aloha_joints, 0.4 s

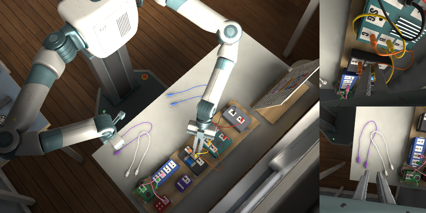R joints 101 64 -112 132 -94 78 -22, 441 -319 211, -1 0 -100, 100 -1 -1, 22. L joints 78 18 -107 83 70 -33 15, 697 -64 74, 29 -51 -81, 87 50 1, 11. Torso joints 800. Base. Camera 937 -375 1589, -33 21 -92, 68 73 -7
[1.358, 0.319, -1.874, 1.452, 1.230, -0.571, 0.259, 0.09, 1.765, 1.115, -1.955, 2.306, -1.645, 1.358, -0.377, 0.17, 0.800, 0.000, 0.000, 0.000]

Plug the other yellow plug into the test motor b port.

[1.333, 0.304, -1.879, 1.415, 1.233, -0.559, 0.238, 0.00, 1.765, 1.113, -1.955, 2.301, -1.642, 1.357, -0.381, 0.17, 0.799, 0.000, 0.000, 0.000]
